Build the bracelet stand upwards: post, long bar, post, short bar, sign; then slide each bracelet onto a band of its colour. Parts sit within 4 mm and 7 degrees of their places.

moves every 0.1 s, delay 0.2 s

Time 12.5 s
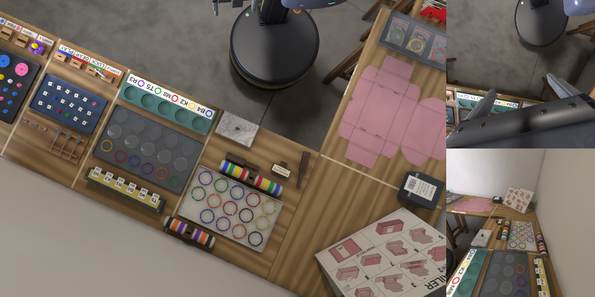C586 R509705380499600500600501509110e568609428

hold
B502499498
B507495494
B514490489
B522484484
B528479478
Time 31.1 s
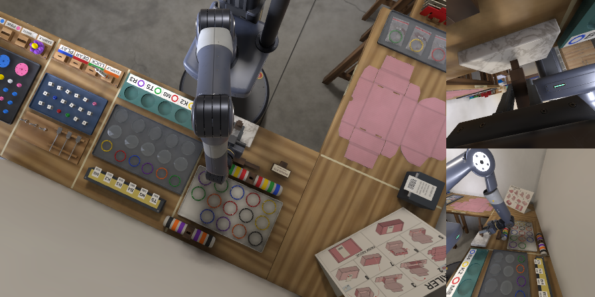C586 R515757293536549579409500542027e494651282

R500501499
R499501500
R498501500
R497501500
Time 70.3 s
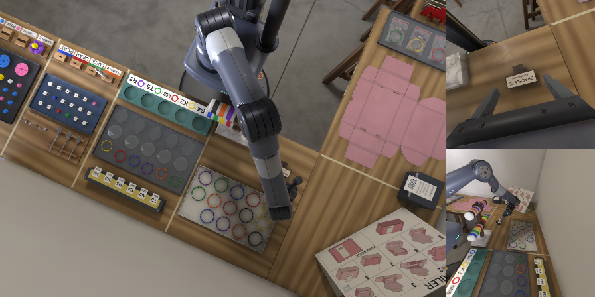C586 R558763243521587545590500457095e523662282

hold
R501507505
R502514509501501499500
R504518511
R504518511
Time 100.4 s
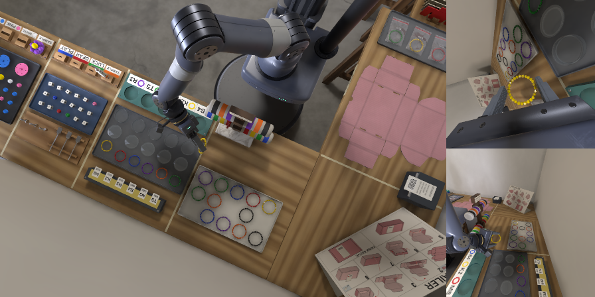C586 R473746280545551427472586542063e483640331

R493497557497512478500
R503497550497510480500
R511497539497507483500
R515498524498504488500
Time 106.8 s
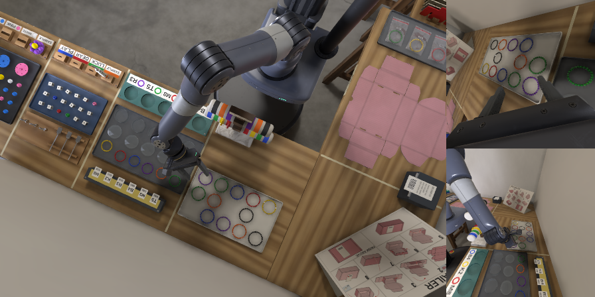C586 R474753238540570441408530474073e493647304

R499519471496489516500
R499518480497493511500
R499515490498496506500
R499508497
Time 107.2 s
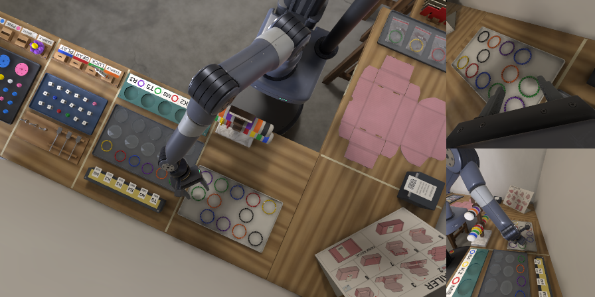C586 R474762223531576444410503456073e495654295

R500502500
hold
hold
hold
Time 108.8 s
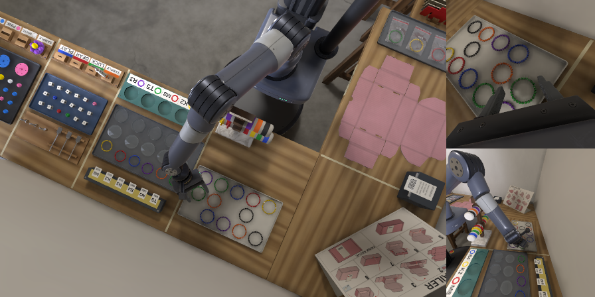C586 R473770222530577443411500454073e493660293

R500505501
hold
R500501501500500500486
hold
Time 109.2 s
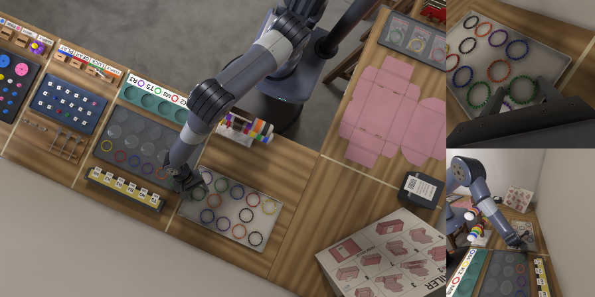C586 R473773222530577443411500454072e492662293

R501501501500500500500
hold
hold
hold
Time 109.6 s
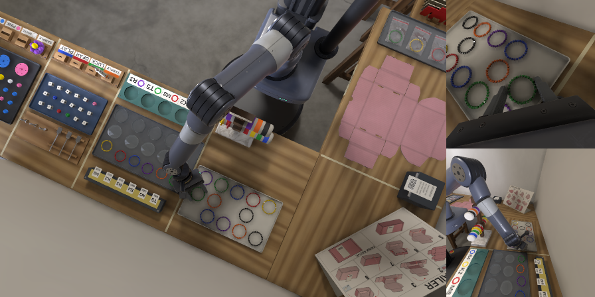C586 R473773222529576442411499454060e492662293

R502491502
R502481503501500499500
R501472509502504497500
R501469519503510494500
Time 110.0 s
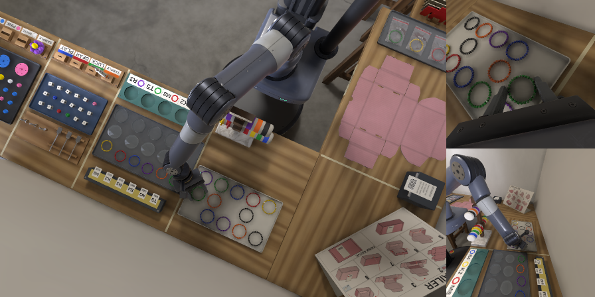C586 R473769223530577443411500454060e493659294

R501470529505515491500
R501474537506519488500
R500479540507521487500
R500482540506522486500
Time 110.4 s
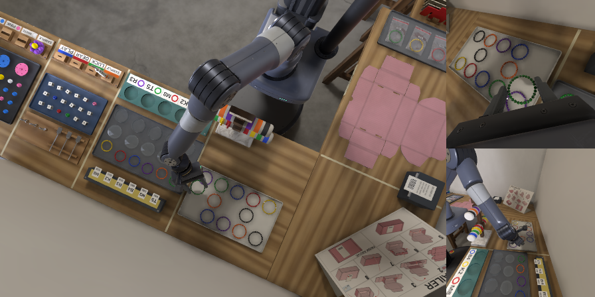C586 R473757234528577442405515474060e495645303

R499485540505522486500
R498487540505521486500
R498489541505520485500
R497490541504520484500
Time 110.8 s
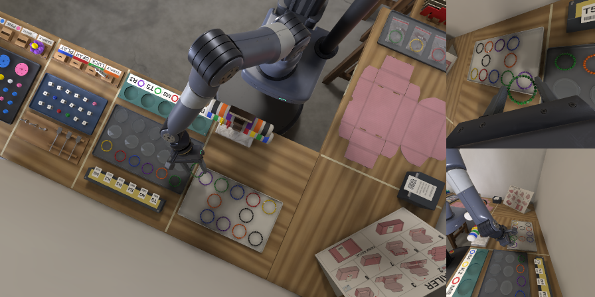C586 R473751252524576439407536508060e496635314

R497492541503520483500
R496494541502519482500
R495495540500518481500
R495496539498517480500
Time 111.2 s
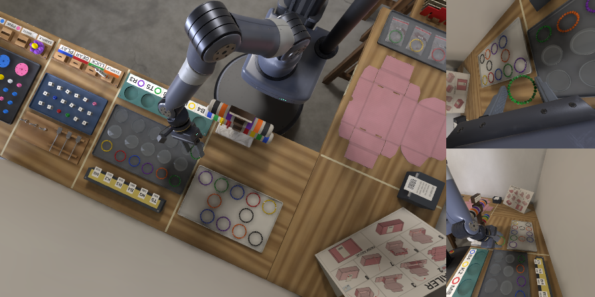C586 R472747270524572435426557535060e494631326

R495498537497515479500
R494498537496514478500
R495498536494512478500
R498498534494510477500
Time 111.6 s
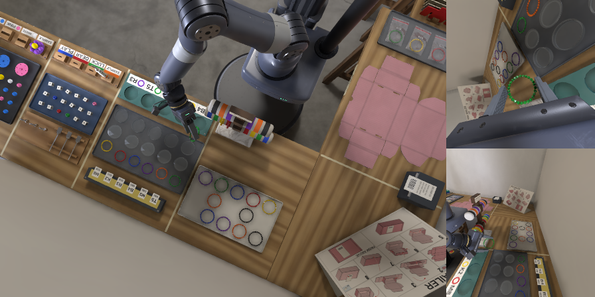C586 R469746286529560426458578547060e487634338

R502498533494508476500
R506497532495505476500
R511497528496503476500
R514497523497502479500
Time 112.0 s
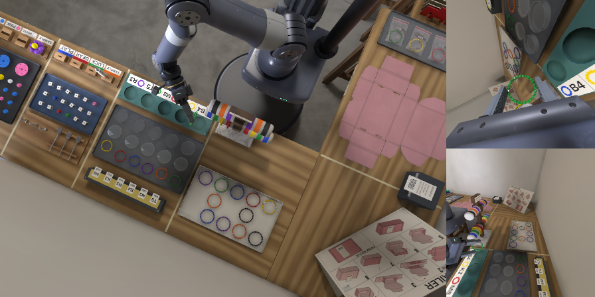C586 R470745301537541417494591542060e478642351

R514497514498501485500
R512497506499500491500
R508499502
hold
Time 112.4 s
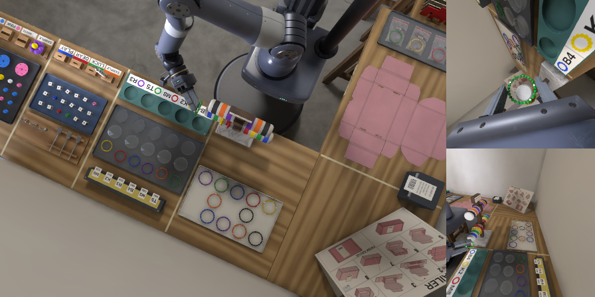C586 R476744308544528415517591539060e475647357

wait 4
R501500499
hold
R501500499
hold
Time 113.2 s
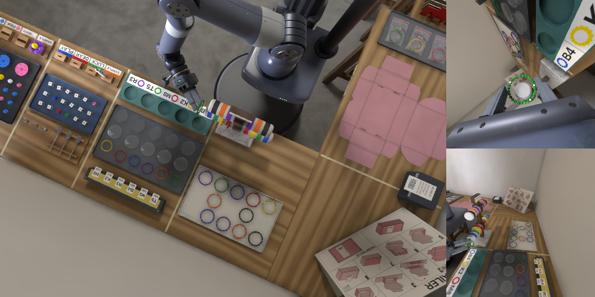C586 R476744308544528415517591539060e475647357

hold
R505499498
R511499496500500499500
R513499495
R513499494
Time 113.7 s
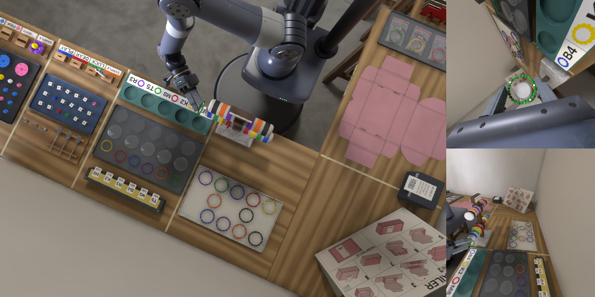C586 R478744307544528415517591539060e475647356

R513499494
R514499494
R517500493
R520500492
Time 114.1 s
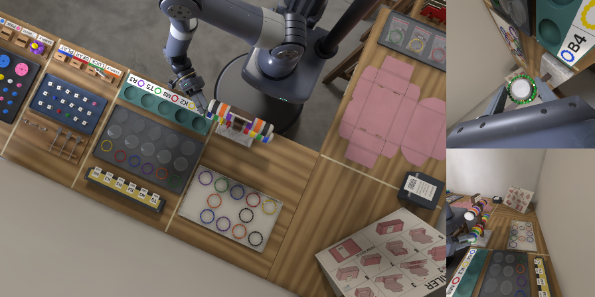C586 R484744304544528415518590539060e476645354

R519499492
R517499493
R510500496
hold
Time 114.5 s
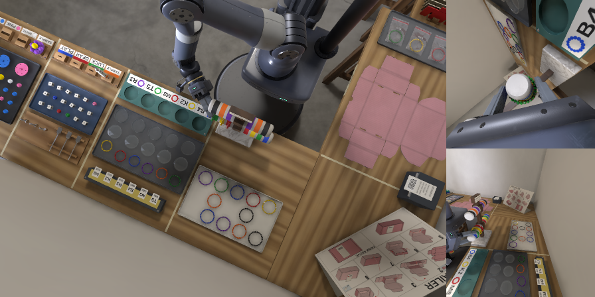C586 R492744301544528415518591539060e477644351

hold
R500499500500499500516
hold
hold
R501500500
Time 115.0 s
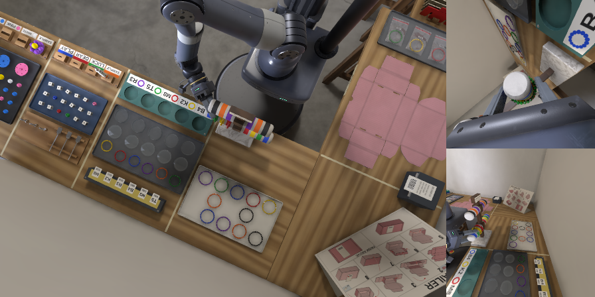C586 R492744301545528415518590539068e477644350

R499500501
R491500504
R481500508
R474500510
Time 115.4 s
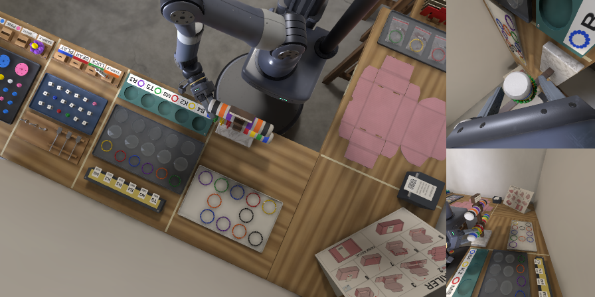C586 R491744301545528415517591539076e476644351

R472500508500500502500
R473501495502499506500
R477501478504498510496
R484501459505497514500
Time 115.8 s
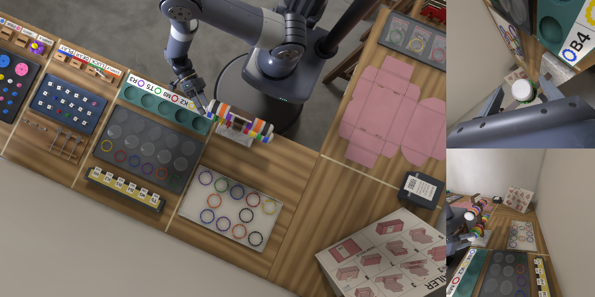C586 R480744304545529415515591539076e476645352

R490501447505497517500
R498501442506497518500
R506502441506498518500
R513504442507498518500
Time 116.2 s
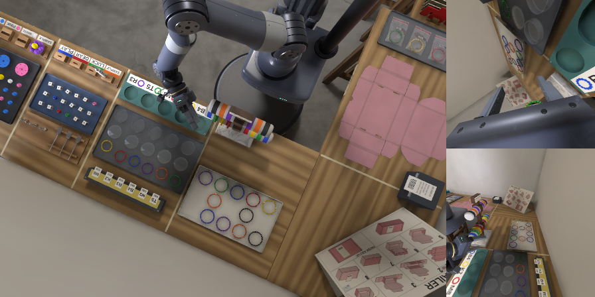C586 R473745285541545420494588546072e482639336

R518506444509498518500
R521508445510499518500
R524510446510500519500
R527511449510501520500
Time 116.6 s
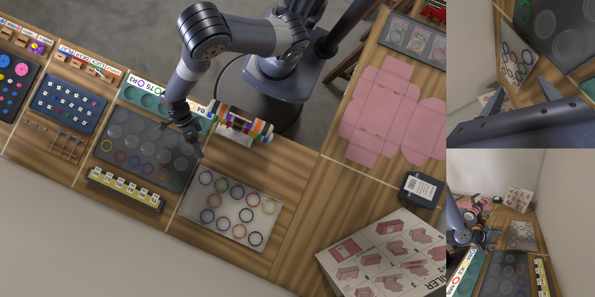C586 R479747260529563428470577556072e496633318

R530511453510503520500
R536512458510504520500
R541512464510505521500
R543512470509506522500
